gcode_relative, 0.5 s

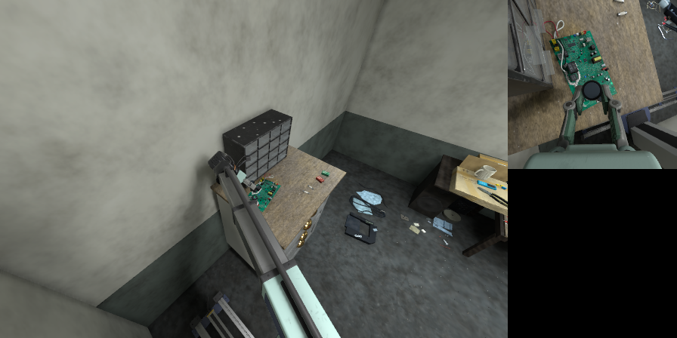R 469 667 114, 50 -33 -80, -19 -94 28, 28. Camera 16 226 809, 54 50 -68, 68 -73 0

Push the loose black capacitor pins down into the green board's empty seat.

G91 G1 X-18.1 Y5.2 Z-32.8 A11.3 B-4.9 C-26.7 S0.0
